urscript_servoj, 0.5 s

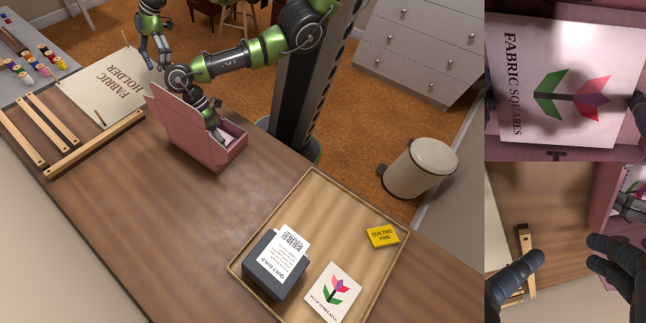R joints 7 -10 124 -16 -86 -99, 477 -245 177, 37 36 -85, -20 93 31, 39, tips 0 -28 145, 12 28 147, -12 27 147. L joints -34 25 56 -32 -105 -54, 508 -3 19, 0 0 -100, -5 100 0, 124, tips 0 69 146, 12 -72 146, -12 -72 146. Torso joints 739. Base. Camera 824 408 690, -41 -34 -84, -65 76 1
servoj([0.1260, -0.1748, 2.1664, -0.2717, -1.5053, -1.7269]) # right
rq_move(176) # right
set_thumb([0.000, -0.028, 0.145]) # right
set_index([0.012, 0.028, 0.147]) # right
set_middle([-0.012, 0.027, 0.147]) # right
servoj([-0.5998, 0.4292, 0.9764, -0.5573, -1.8361, -0.9465]) # left
rq_move(5) # left
set_thumb([0.000, 0.069, 0.146]) # left
set_index([0.012, -0.072, 0.146]) # left
set_middle([-0.012, -0.072, 0.146]) # left
set_torso([0.739])
set_base([0.000, 0.000, 0.0000])

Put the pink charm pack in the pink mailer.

servoj([0.1260, -0.1742, 2.1655, -0.2715, -1.5052, -1.7269]) # right
set_thumb([0.000, -0.029, 0.145]) # right
set_index([0.012, 0.027, 0.146]) # right
set_middle([-0.012, 0.027, 0.146]) # right
servoj([-0.5993, 0.4272, 0.9772, -0.5566, -1.8328, -0.9446]) # left
rq_move(0) # left
set_thumb([0.000, 0.082, 0.142]) # left
set_index([0.012, -0.079, 0.144]) # left
set_middle([-0.012, -0.078, 0.144]) # left
set_base([0.000, 0.000, 0.0001])
